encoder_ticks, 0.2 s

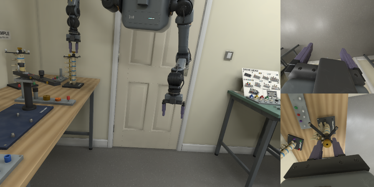R joints 5 133 -86 135 -8 -1 68, 64 -536 1099, 0 0 -100, -42 91 0, 35. L joints -26 7 0 106 -1 -80 1, 273 301 841, 0 11 -99, -5 -99 -11, 94. Torso joints 615. Base. Camera 1177 339 1213, -92 -25 -29, -29 95 11
2100,3565,1070,3582,1962,2036,2824,35,1754,2126,2053,3254,2032,1136,2060,94,615,0,0,2048

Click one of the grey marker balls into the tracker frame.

2071,3567,1079,3582,1984,2036,2534,35,1754,2125,2053,3254,2032,1136,2060,94,615,0,0,2048
